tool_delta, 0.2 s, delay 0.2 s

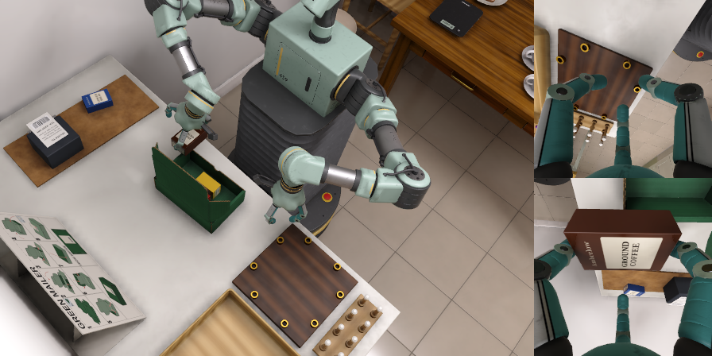R -109 1339 926, -27 94 22, -91 -17 -38, 110, tips 0 -67 147, 56 33 146, -50 29 147. L 190 1300 629, -3 100 -8, -15 7 99, 47, tips 0 31 146, 27 -16 147, -27 -16 147. Base. Camera 1489, 10 86 49, 99 -11 0

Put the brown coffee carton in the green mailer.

R578544497500500501472t500513500i486488500m511493499 L501500500500500500501t500500500i500500499m500500500 B500500500
